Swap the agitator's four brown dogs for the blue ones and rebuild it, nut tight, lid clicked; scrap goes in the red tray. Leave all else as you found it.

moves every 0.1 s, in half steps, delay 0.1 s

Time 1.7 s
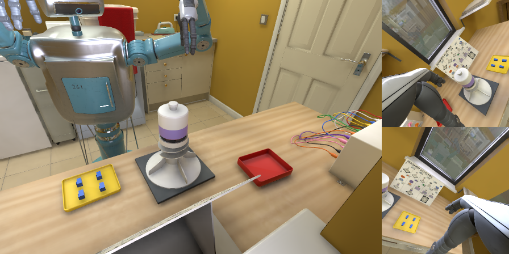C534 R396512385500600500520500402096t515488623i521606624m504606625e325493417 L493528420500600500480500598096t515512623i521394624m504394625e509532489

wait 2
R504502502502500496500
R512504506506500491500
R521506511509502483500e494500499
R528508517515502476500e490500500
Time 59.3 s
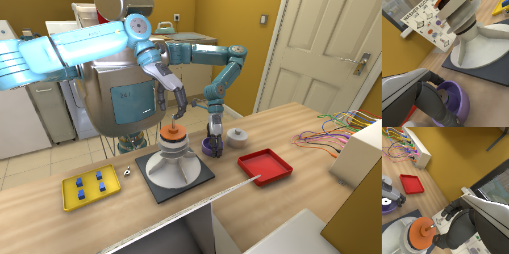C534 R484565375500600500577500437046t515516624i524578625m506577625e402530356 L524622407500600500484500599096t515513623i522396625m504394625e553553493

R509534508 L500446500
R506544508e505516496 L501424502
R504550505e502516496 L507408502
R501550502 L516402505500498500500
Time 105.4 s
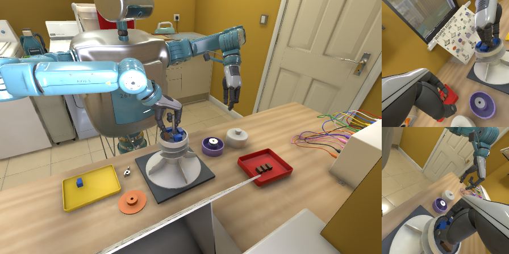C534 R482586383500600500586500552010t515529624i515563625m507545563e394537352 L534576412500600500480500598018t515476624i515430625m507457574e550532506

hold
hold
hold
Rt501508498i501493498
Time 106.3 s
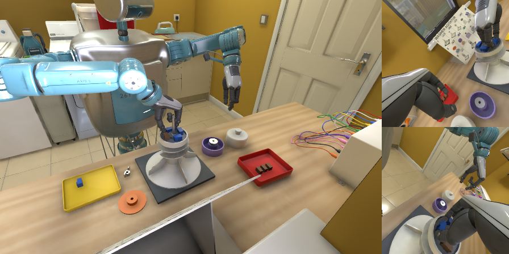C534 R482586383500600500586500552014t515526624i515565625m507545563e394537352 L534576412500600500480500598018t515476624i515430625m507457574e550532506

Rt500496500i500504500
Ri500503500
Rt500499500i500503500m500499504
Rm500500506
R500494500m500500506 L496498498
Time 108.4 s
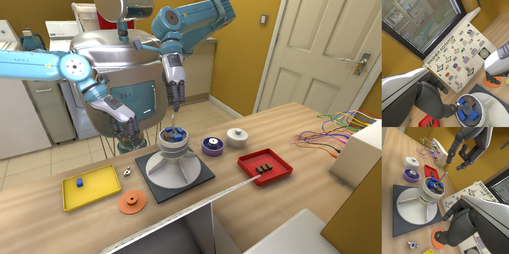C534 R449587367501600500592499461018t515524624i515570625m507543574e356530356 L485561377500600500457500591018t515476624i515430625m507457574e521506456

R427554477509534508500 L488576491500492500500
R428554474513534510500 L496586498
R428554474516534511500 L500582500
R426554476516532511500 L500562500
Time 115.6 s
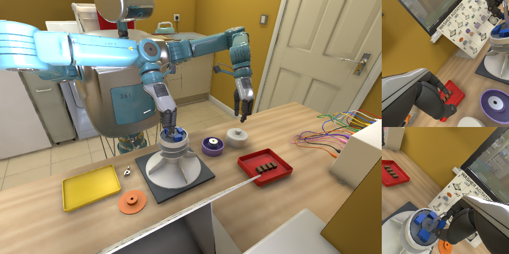C534 R481579374500600500550500413009t516530624i516564625m507545563e405522360 L541581408500600499477501597018t515476624i515430626m506457574e550532503

L454464525501506502500
L471476515501504502500
L484488509
L494496505500502500500
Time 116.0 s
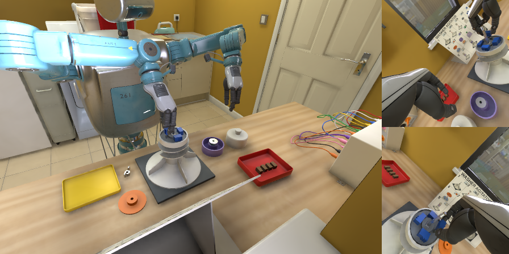C534 R481580374500600500550500413009t516530624i516564625m507545563e405522360 L534576412500600500480500598018t515476624i515430626m506457574e549531506

hold
hold
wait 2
R499508498
R498516497
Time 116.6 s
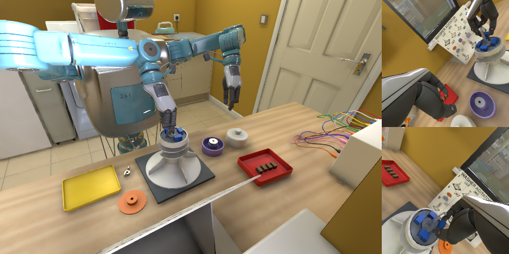C534 R481580374500600500550500413009t516530624i516564625m507545563e405523360 L534576412500600500480500598018t515476624i515430626m506457574e549531506

R498518497
R499516498
R500510500
hold
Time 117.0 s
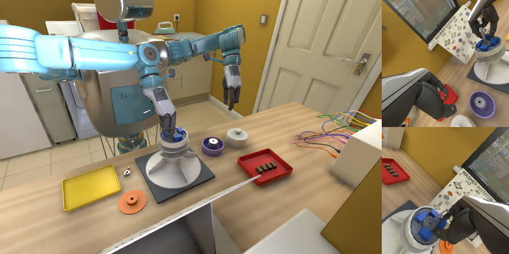C534 R481583373500600500550500413009t516530624i516564625m507545563e405524359 L534576412500600500480500598018t515476624i515430626m506457574e549531506

hold
hold
R500504500
R500508500
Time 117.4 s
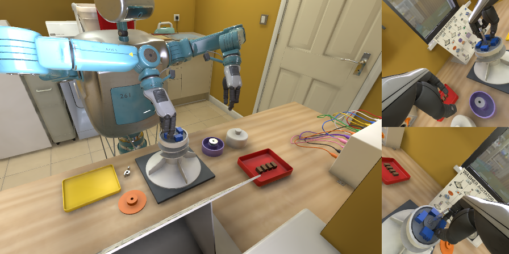C534 R481583374500600500550500413009t516530624i516563625m507545563e405524359 L534576412500600500480500598018t515476624i515430626m506457574e549531506

R500510500
R500510500
hold
R500502500
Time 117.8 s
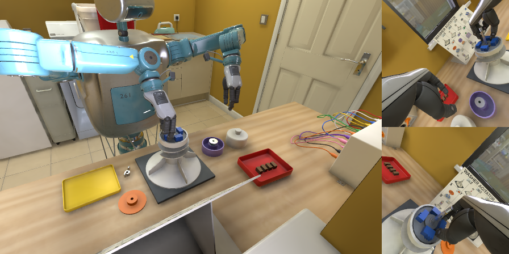C534 R481585374500600500550500413009t516530624i516563625m507545563e406525359 L534576412500600500480500598018t515476624i515430626m506457574e549531506

hold
hold
Lt500501500i500498500m500500501
Lt500509501i501489501m499499509
Lt500521502i500477501m498487534
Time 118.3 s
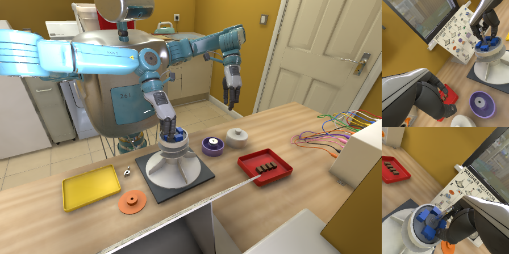C534 R481586374500600500550500413009t516530624i516563625m507545563e406526359 L534576412500600500480500598019t515477624i515429626m506457574e549531506

Lt500530499i504472499m497456548
Lt500528497i503478498m499442540
Li505485497m500456519
Lm501475502
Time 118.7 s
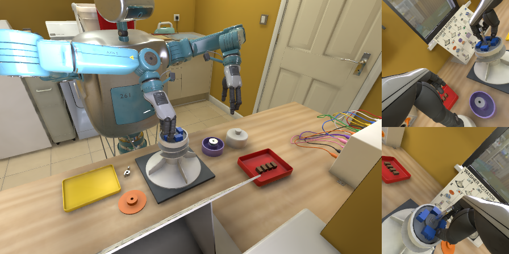C534 R481586374500600500550500413009t516530624i516563625m507545563e406526359 L534576412500600500480500598087t515507624i518399625m504412625e549531506

Lm500488499
hold
hold
hold
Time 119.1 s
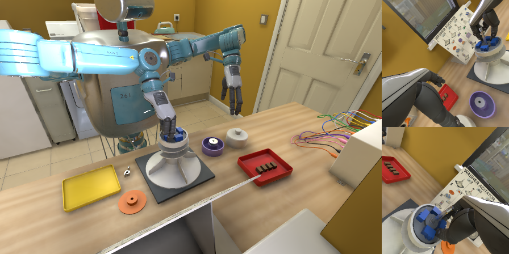C534 R481586374500600500550500413009t516530624i516563625m507545563e406526359 L534576412500600500480500598096t515512623i521394624m504394625e549531506

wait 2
Rt501509498i500493498 L498510497
Rt500501500i500499500 L492522496
Rt500499500i500501500 L484544492500502500500e502502486
Rt500498500i501501500 L479562489e504504482
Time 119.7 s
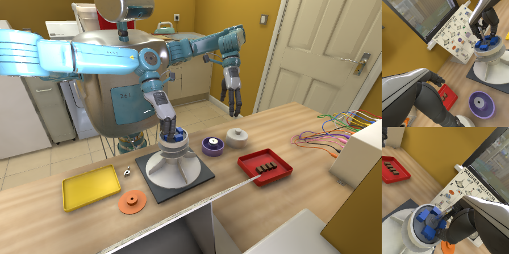C534 R481586374500600500550500413010t516529624i516564625m507545563e406526359 L533578412500600500480500598096t515512623i521394624m504394625e549532506

Rt500498500i500502500 L473580488500504500500
R500500500t500498500i500502500 L472592486
R501490502t500498500i500503500 L472586486500502500500
R500478500t500497500i500502500m500499504e495486504 L475572487500502500500
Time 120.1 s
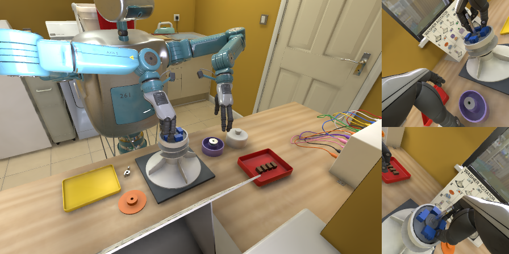C534 R481586374500600500550500413014t516527625i516566625m507545563e406525359 L528594409500600500482500598096t515512623i521394624m504394625e551535500

R498464497m500499506e490476507 L481550492
R493456490500496500500i499501500m499500507 L489530496500502500500
R481464475500490500500i499501500m499500506 L496514498
R467476453500484500500t499499500m499500505 L499504498
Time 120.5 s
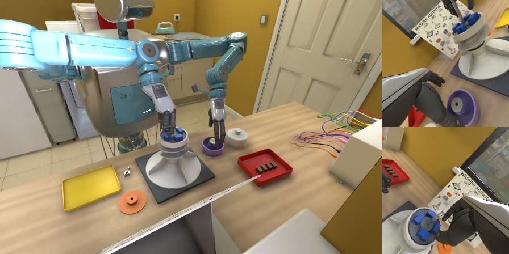C534 R480579373500600500551500414017t516524624i516568625m507544568e403522360 L524606407500600500484500599096t515512623i521394624m504394625e552539494

R454492437502480499500m500500502
R451506429501478502500m500500502
R451530429500482500500m500500502e417532480
R453554435500486500500
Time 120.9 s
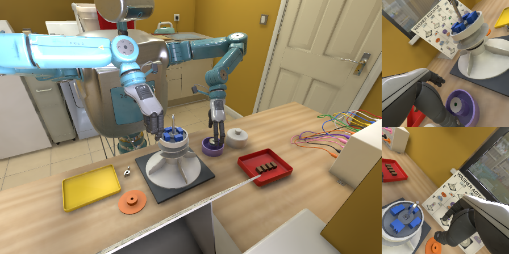C534 R472576360500600500562500422018t515524624i515569625m506543572e387525354 L524607407500600500484500599096t515512623i521394624m504394625e552539494

R456572445500490500500
R462584453
R467590460500498500500
R469588463
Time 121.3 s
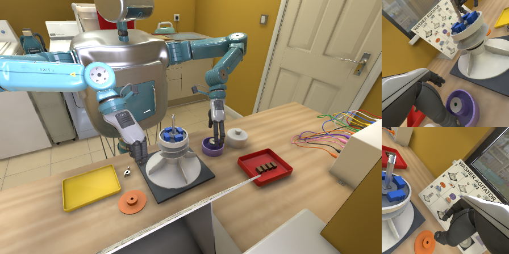C534 R462591348500600500568500427018t515524624i515569625m506543574e374535351 L524607407500600500484500599096t515512623i521394624m504394625e552539494

R473580468e478538497
R478570471e484528499
R485548481
R490530490
